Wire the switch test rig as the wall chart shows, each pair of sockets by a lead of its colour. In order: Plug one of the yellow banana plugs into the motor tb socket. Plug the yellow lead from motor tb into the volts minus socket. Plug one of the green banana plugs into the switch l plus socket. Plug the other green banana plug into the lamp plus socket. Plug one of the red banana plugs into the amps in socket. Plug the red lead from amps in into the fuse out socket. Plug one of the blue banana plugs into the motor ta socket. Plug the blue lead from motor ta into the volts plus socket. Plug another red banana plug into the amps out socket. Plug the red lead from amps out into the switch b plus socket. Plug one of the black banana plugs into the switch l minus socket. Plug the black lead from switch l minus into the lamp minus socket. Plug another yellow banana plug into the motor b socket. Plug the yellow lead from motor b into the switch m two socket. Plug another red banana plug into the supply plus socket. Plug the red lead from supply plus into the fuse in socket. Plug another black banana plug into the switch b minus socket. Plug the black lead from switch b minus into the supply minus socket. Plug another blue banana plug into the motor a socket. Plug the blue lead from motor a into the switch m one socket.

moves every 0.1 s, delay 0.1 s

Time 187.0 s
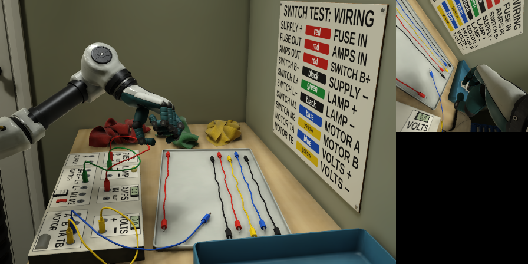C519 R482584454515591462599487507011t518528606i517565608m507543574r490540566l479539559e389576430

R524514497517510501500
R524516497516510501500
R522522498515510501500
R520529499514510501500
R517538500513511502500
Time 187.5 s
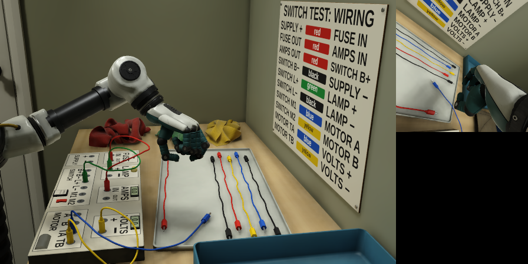C519 R494594453508599486599490487011t518528606i517565608m507543574r490540566l479539559e394574433

R515545501512511502500
R513548503511511501500
R511545503510510501500
R507534502507507501500
R504522501505505500500
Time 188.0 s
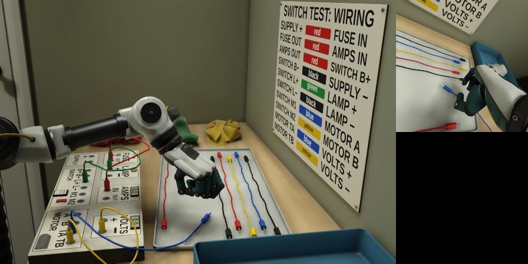C519 R501617455503600505595499468011t518528606i517565608m507543574r490540566l479539559e397577444

R501509501
R499502500
hold
hold
hold
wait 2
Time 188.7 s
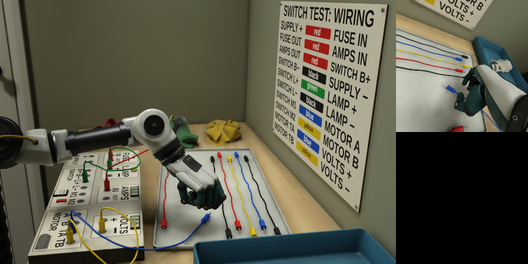C519 R502621455503600508594500465011t518528606i517565608m507543574r490540566l479539559e397578447

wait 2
R498505500500502500500
R499512500500503501500
R499517501500504501500
R500517501500503500500
R499514501
R499511500500501499500
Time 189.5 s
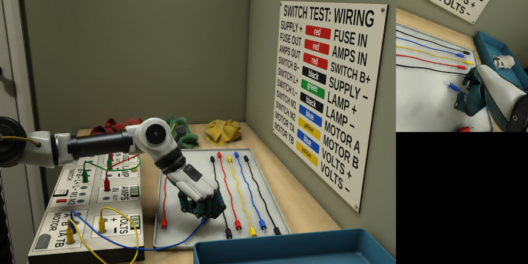C519 R502628455503600508592501461011t518528606i517565608m507543574r490540566l479539559e397579450

R499507500
R499504500
hold
R498499500
hold
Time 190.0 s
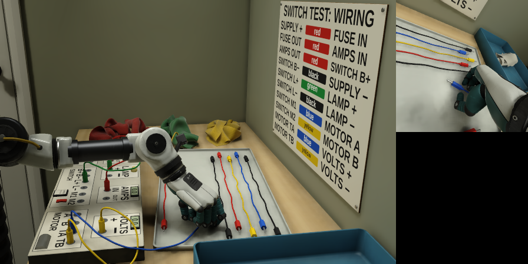C519 R502632455503600508592500460011t518528606i517565608m507543574r490540566l479539559e397580452

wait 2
Rt500505500i501495500
hold
Ri501495500
Ri500495500
Rt500501500i500495500
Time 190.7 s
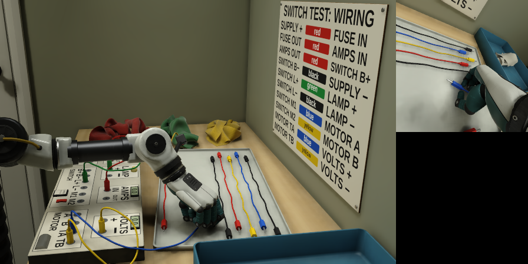C519 R502632455503600508592500460003t518533606i519560608m507543574r490540566l479539559e397580452

Rt500502500i501495500
Rt500503500i501495500
Rt500503500i501495500
Rt500504500
Rt500502499i500497498m500500499r500500499
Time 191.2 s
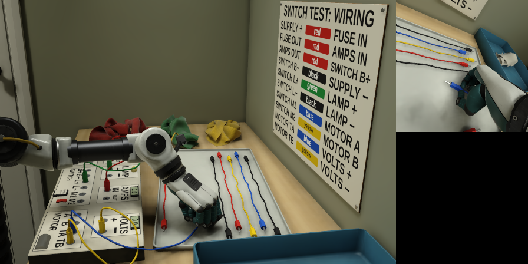C519 R502632455503600508592500460000t518536607i519553609m507543574r490540566l479539559e397580452

Rt501507496i501492495m500500497r500500497l500500498
Rt501511494i502489493
R499497500m500500497r500500497l501500497
R499494501t501507497i502493496m500500497r500500497
R499491501t500505498i501495497m500500497r500500497l501501498
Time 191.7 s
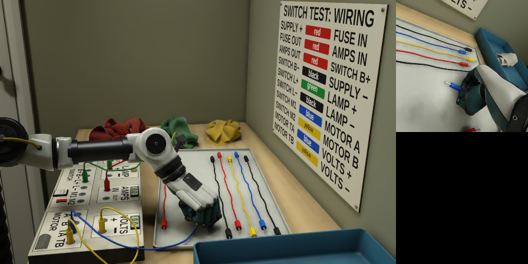C519 R502632455503600508592500460000t518537606i519552608m507543571r490540563l479539557e397580452

R498489500m500500497r500500497l500500498
R498486500m500500497r500500497l500500498
R499480500m500500497l500500498
R499478500i501494497m500500497r500501497l500501498
R499480500
